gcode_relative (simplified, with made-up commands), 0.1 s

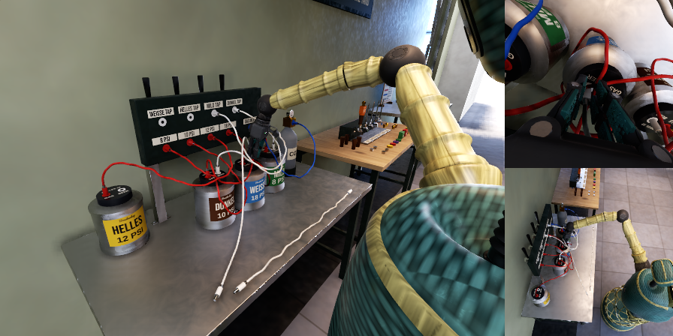R 878 -390 255, 25 10 -96, -33 94 1, 19. Base. Camera 81 315 638, 69 -61 -39, -66 -75 0

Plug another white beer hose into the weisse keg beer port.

G91 G1 X1.7 Y1.0 Z4.4 A0.1 B-0.7 C0.0 S19.3
